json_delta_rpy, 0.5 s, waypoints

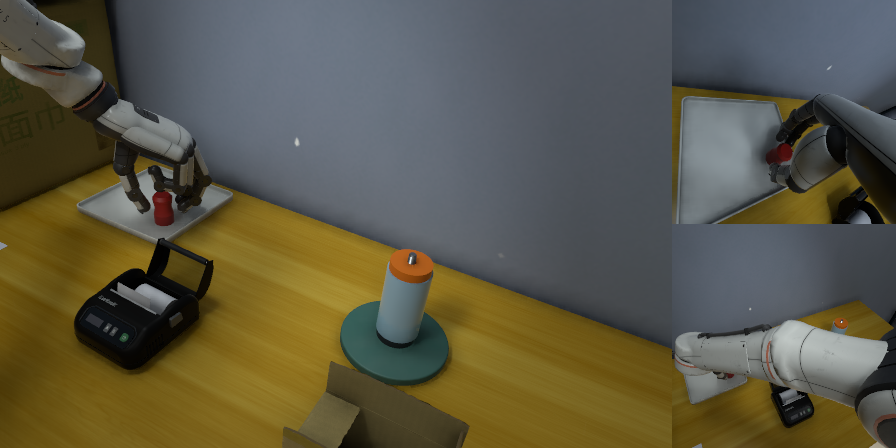R 590 446 795, -1 0 -100, 94 -35 -1, 42, tips 22 36 176, 34 99 177, 9 99 177, -14 57 93, -30 56 84. Camera 260 -281 1262, 61 58 -54, 73 -68 10

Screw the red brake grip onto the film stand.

{"arm": {"position": {"x": -0.1, "y": -0.2, "z": 0.5}, "rotation": {"roll": 0.0, "pitch": -0.4, "yaw": 0.0}, "grip": 0.16, "thumb": {"thumb_x": 0.0, "thumb_y": 10.0, "thumb_z": 1.0}, "index": {"index_x": 0.1, "index_y": -11.4, "index_z": 0.8}, "middle": {"middle_x": 0.0, "middle_y": -12.5, "middle_z": 0.9}, "ring": {"ring_x": -0.1, "ring_y": -0.4, "ring_z": 0.9}, "little": {"little_x": 0.9, "little_y": 0.0, "little_z": 0.5}}}
